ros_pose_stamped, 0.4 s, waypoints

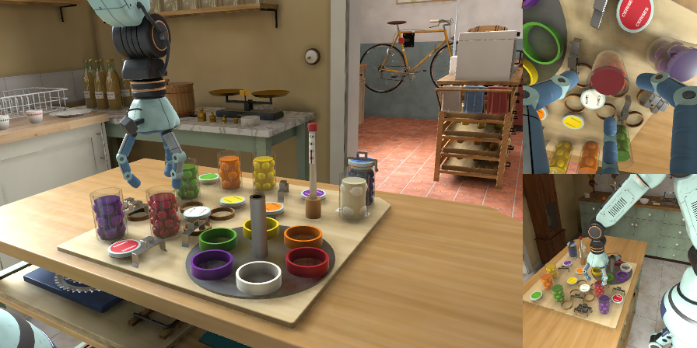R 419 65 126, 0 -1 -100, 17 99 0, 74, tips 0 -49 147, 37 21 146, -37 22 146. Base. Camera -143 -511 366, 81 51 -30, 52 -85 -4
pose: {position: {x: 0.4188, y: 0.0654, z: 0.1260}, orientation: {x: 0.083, y: 0.997, z: -0.002, w: 0.002}}
gripper: {position: 0.0735}
thumb: {thumb_x: 0.0000, thumb_y: -0.0488, thumb_z: 0.1466}
index: {index_x: 0.0372, index_y: 0.0213, index_z: 0.1465}
middle: {middle_x: -0.0368, middle_y: 0.0215, middle_z: 0.1465}
base: {forward: 0.0000, left: 0.0000, turn_left: 0.000}

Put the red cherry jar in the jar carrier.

pose: {position: {x: 0.4184, y: 0.0649, z: 0.1261}, orientation: {x: 0.083, y: 0.997, z: -0.001, w: 0.002}}
gripper: {position: 0.0805}
thumb: {thumb_x: 0.0000, thumb_y: -0.0489, thumb_z: 0.1467}
index: {index_x: 0.0419, index_y: 0.0242, index_z: 0.1464}
middle: {middle_x: -0.0418, middle_y: 0.0241, middle_z: 0.1464}
base: {forward: -0.0003, left: -0.0002, turn_left: 0.000}
